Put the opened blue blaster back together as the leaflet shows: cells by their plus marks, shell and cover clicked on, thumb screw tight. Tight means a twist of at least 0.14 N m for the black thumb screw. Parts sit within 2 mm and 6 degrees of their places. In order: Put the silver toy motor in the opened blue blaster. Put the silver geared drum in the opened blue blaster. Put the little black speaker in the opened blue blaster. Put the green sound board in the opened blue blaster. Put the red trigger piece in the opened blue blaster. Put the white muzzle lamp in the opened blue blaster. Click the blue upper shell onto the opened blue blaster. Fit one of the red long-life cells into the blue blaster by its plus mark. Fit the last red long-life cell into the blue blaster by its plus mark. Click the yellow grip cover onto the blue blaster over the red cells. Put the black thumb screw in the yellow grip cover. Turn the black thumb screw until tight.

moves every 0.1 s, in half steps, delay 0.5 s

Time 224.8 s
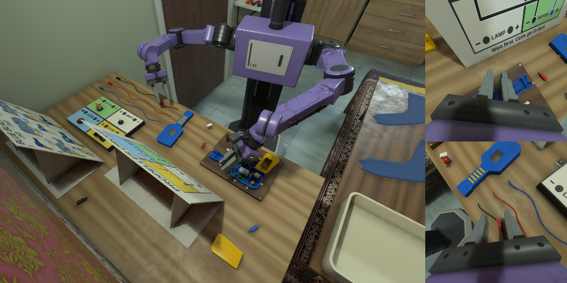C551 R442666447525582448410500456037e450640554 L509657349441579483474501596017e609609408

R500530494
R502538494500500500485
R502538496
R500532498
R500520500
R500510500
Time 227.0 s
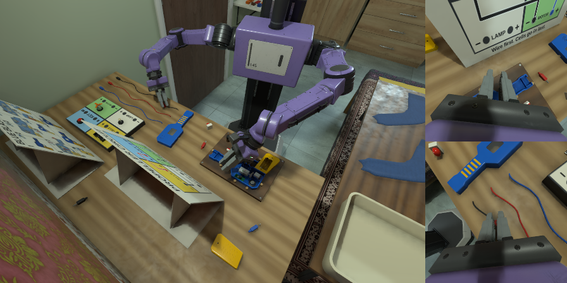C551 R442673446525582448410500456011e451640554 L509657349441579483474501596017e609609408

hold
R500492500
hold
hold
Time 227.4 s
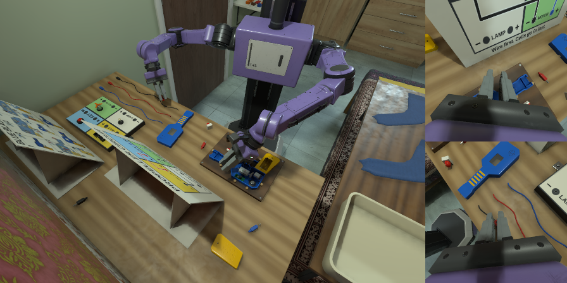C551 R442662446525582448410500456011e450639553 L509657349441579483474501596017e609609408

hold
R510500490500502500500 L514498504500498500519
R522500478500508500500 L530496509500496500500
R545500455500514500500 L560492519500494500500
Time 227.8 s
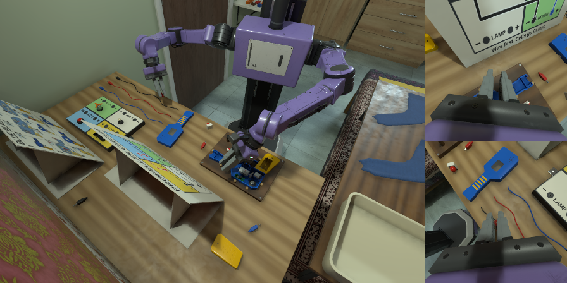C551 R442658446525582448410500456011e449637552 L509657349441579483474501596017e609609408

R567500433500522500500 L589488528500490502500
R590498410500530500500 L619486538500488502500
R606498392500536500500 L641484547500484502500
R616498382500538500500 L657482553502482502500
R622498378498540500500 L663482555502482502500
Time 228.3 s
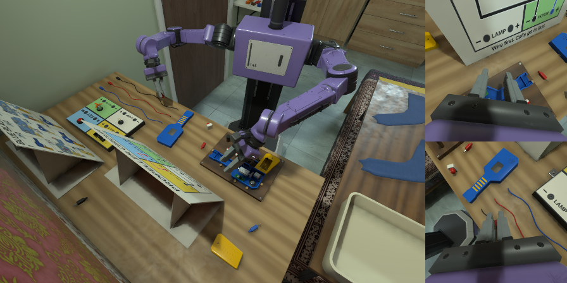C551 R444658443524582448409500459011e448636551 L512657350441579482472501596036e614607407

R624498378498540500500e489370348 L665482557502482502500
R624500378498542500500 L665482555502482500500
R624500378498540500500 L663482557502482500500
R626500377496540498500 L659482555502482500500
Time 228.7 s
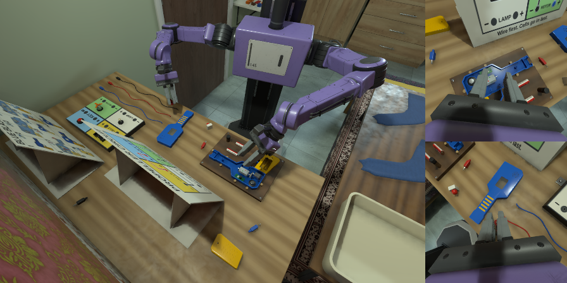C551 R459658427514583445403500475011e442625540 L533654356442578477464501593036e638600408

R626498377496540498500 L647484551502484500500
R626498377496540498500 L629486543500486500500
R626498377498540500500 L599490534500490500500
R626500377498540500500 L568494523502492500500
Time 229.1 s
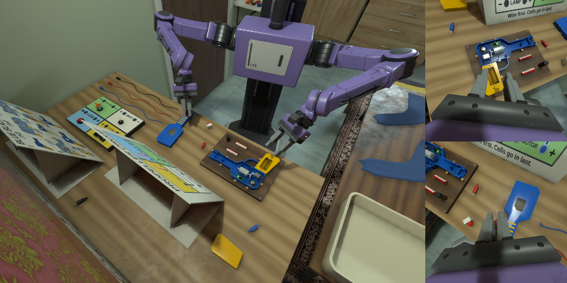C551 R478658408501583444400500497011e442604514 L559651365444577471455501589036e664598419

R626500377498540500500 L538496513
R624500378498542500500 L518498506
R622500382498540500500
R618502386498540500500
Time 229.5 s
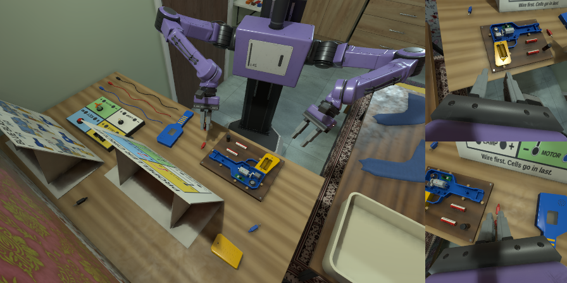C551 R497658388489582444402500519011e455593485 L581649372445576466448500585036e683607433

R606508400498534500500
R588516418498528500500
R563520445498518500500
R539522467496512500500
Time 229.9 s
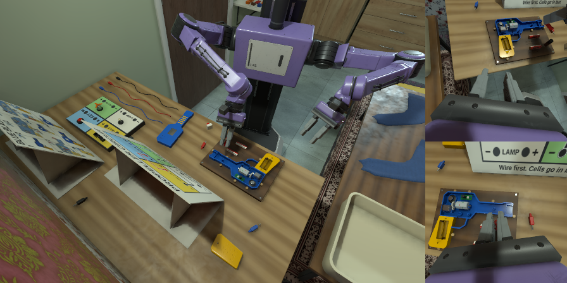C551 R516658369477582449409500541011e479593462 L585648374446577466446500584036e687610436

R518518484
hold
R502506496
hold
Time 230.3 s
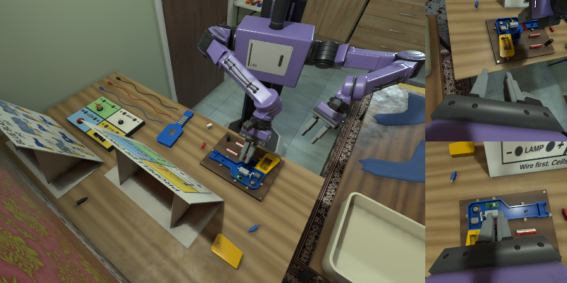C551 R531660354468582453417499555011e504601450 L586648374446577466446500584036e687610436

R500502500
hold
hold
hold
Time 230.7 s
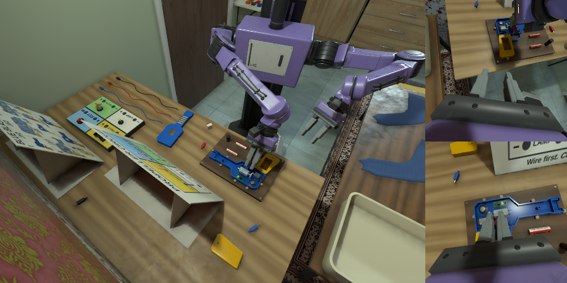C551 R533663352467582453418500558011e508604449 L585648374446577466446500584036e687610436

hold
R500500504
R500502506
R500504508502502500500
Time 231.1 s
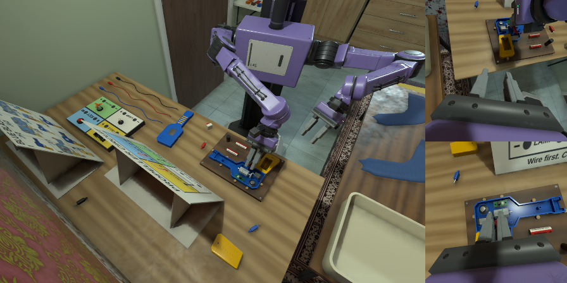C551 R533663352467582453418500558011e508605449 L585648374446577466446500584036e687610436

R498506508
R500512506
R500518504
R500522502
R500524502
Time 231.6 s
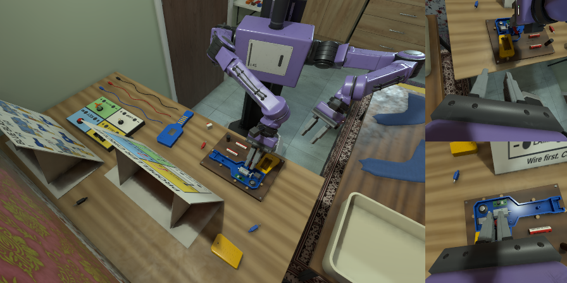C551 R533663353467582453418500558011e507604449 L585648374446577466446500584036e687610436

R500520500
R500516500
hold
hold
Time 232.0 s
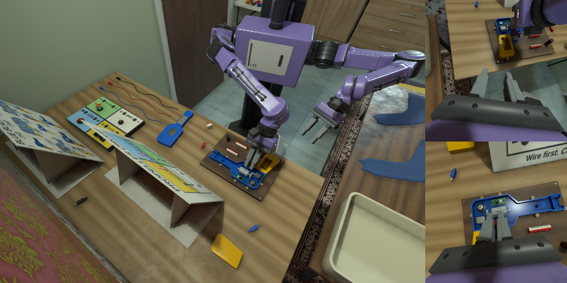C551 R533665354466582454419500558011e507605449 L585648374446577466446500584036e687610436

hold
hold
R500502500500500500507
hold
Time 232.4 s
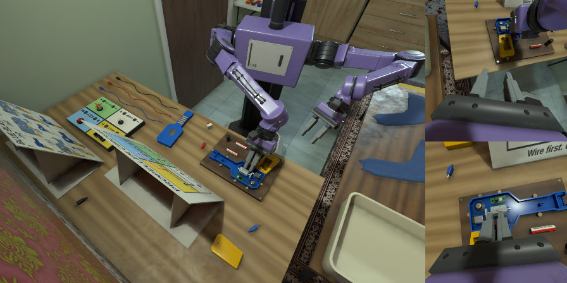C551 R533668354466582454419500558011e507606448 L585648374446577466446500584036e687610436

hold
hold
hold
hold
R500496502
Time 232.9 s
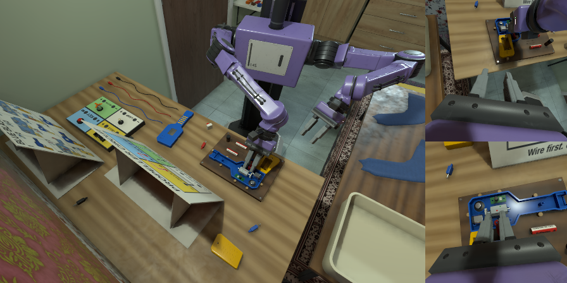C551 R533669354466582454419500558018e507607448 L585648374446577466446500584036e687610436

R500490502
R500478502
R498466502500498500500
R490458512500492500500
R479454528500482500531
R459460555500468500500
R442468581500452500500
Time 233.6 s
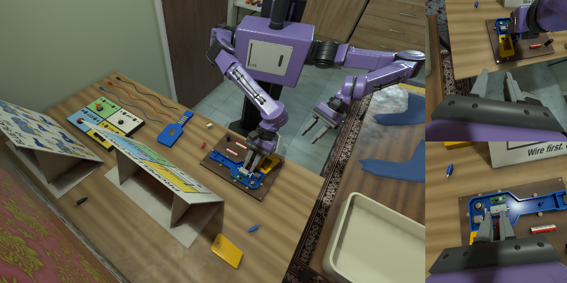C551 R533668354466582454419500558018e507606449 L585648374446577466446500584036e687610436

R426480609500438498500
R417492630500428498500
R413498642502422498500
R411500648502420500500
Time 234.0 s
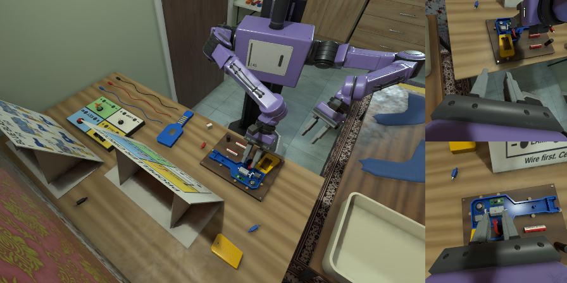C551 R531661357470582451415499552049e499600451 L586648374446577466446499584036e687610436

R413502648502418500500
R413504646502420500500
R423510634502426498500
R432518615502438498500
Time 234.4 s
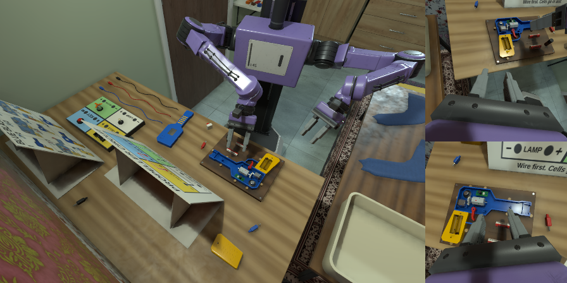C551 R520658372486581444403500524049e478594462 L585648374446577466446499584036e687610436

R452522585500452498500
R467524557500468500500
R483520530502482500500
R492516514
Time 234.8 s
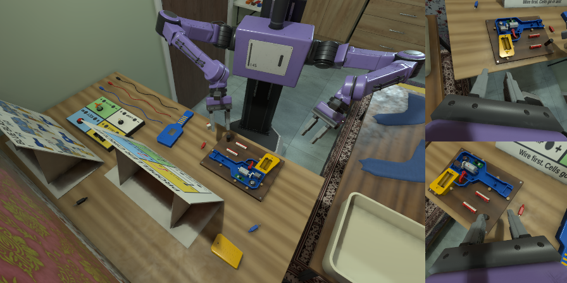C551 R505659398514582444403499475049e448599495 L585648374446577466446499584036e687610436

hold
hold
hold
hold
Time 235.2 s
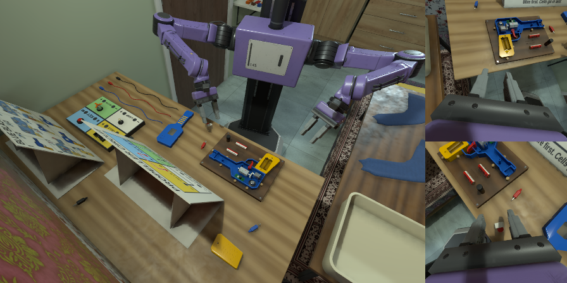C551 R498662410526581448411500455049e442607510 L585648374446577466446499584036e687610436

hold
R500508500
R500516498
R500530498500498500500
R498538498500498500485
R498538498
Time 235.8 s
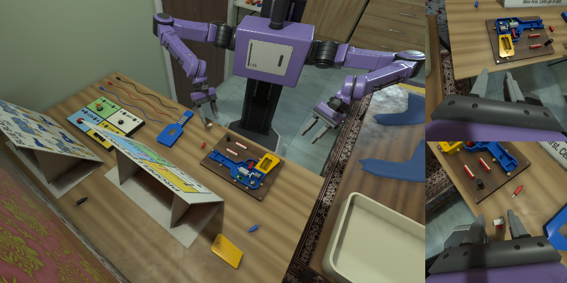C551 R498663410527582449411500454049e442607510 L585648374446577466446500584036e687610436

R500532500
R500520500
hold
hold
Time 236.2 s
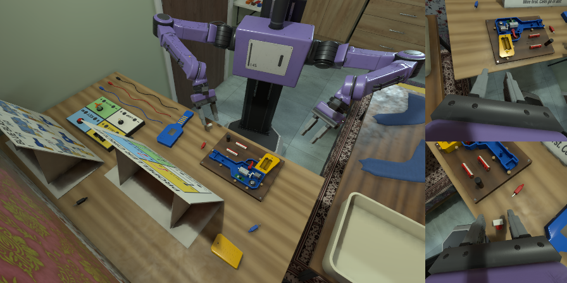C551 R498667410527582450412500453037e442608510 L585648374446577466446500584036e687610436

hold
R500500500500500500486
hold
hold
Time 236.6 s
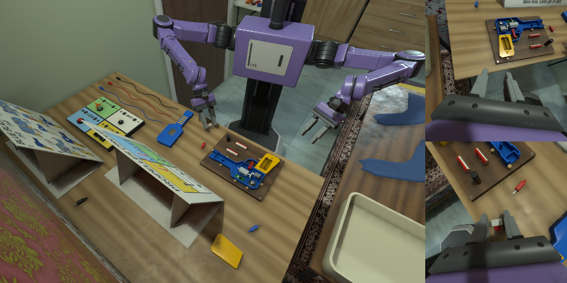C551 R498671410527582450412500453034e441609509 L585648374446577466446500584036e687610436

hold
R500500500500500500496
hold
hold
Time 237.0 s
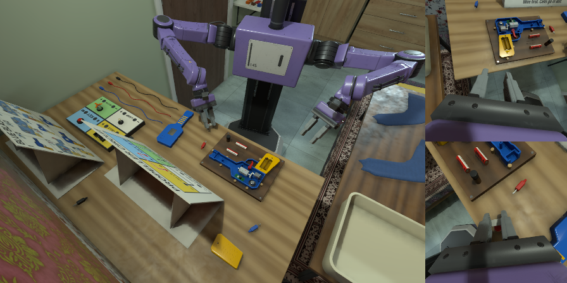C551 R498671410527582450412500453023e441609509 L585648374446577466446500584036e687610436

R500488500
R500474500
R500444500
R500420500
R500414500
R500428500
R500456500
R500478500
hold
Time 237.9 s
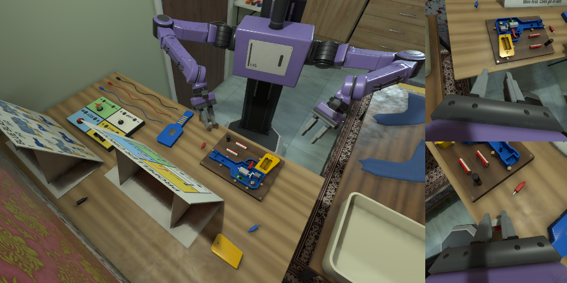C551 R498666410527582450412500453023e442607510 L585648374446577466446500584036e687610436

hold
hold
R502500488500496500500
R505500472500490500500
